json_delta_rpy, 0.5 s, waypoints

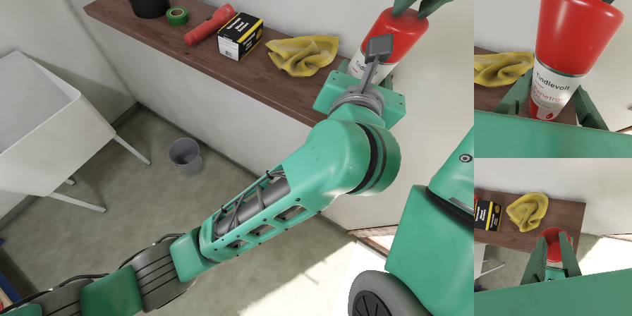R 623 -53 1389, 49 14 -86, 28 -96 0, 22. L 625 -55 1286, 97 -5 -23, -5 -100 0, 65. Base. Camera 254 27 1532, 38 19 -91, 45 -89 0

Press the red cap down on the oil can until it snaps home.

{"right": {"position": {"x": 0.2, "y": 0.3, "z": 24.8}, "rotation": {"roll": -0.1, "pitch": 0.4, "yaw": 0.0}}, "left": {"position": {"x": -0.3, "y": -0.1, "z": -1.1}, "rotation": {"roll": 0.0, "pitch": 0.1, "yaw": 0.0}, "grip": 0.48}}
